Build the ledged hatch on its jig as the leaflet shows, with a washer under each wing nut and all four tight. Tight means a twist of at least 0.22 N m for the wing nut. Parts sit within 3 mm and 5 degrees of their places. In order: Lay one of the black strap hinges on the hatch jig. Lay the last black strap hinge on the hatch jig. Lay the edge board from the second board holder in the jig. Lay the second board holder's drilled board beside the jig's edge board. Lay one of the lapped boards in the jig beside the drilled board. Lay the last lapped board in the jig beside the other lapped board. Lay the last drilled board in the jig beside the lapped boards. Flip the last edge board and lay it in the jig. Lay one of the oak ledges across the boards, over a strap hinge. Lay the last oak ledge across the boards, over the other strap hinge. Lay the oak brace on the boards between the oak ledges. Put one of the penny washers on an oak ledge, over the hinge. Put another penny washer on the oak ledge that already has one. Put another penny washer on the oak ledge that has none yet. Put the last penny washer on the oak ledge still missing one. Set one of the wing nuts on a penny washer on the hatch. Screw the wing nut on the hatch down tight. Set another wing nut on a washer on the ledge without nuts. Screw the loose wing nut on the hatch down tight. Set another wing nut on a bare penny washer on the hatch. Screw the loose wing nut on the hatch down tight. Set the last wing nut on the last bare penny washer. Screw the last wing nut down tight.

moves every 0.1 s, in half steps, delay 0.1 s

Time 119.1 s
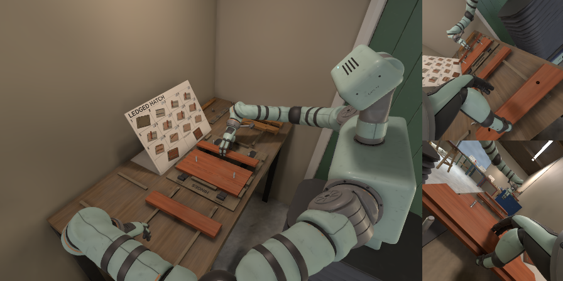C537 R522665445488595472449470419053t513507604i518571605m503572605e609637482 L452652325494599490451488414071t513502604i517419606m503419605e507608280

hold
hold
R502508500498500500500
R502516500498500498500
R500514500498498498500
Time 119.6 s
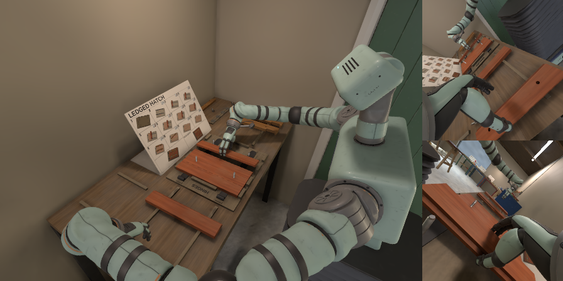C537 R522665445488595472449470419053t513507604i518571605m503572605e609637482 L452652325494599490451488414071t513502604i517419606m503419605e507608280

R500508502
R500504502500500502500
R500502502501500504500
R502502500505500507500
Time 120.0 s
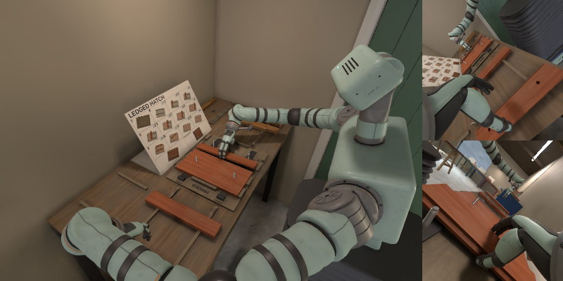C537 R521669445489595471450470419053t513507604i518571605m503572605e608639481 L452652325494599490451488414071t513502604i517419606m503419605e507608280

R504504499505500507500t501517498i499489499m501494499
Rt500506500i500496500m500498500
Rt500499500i500501500m500501500
Rt500499500i500501500
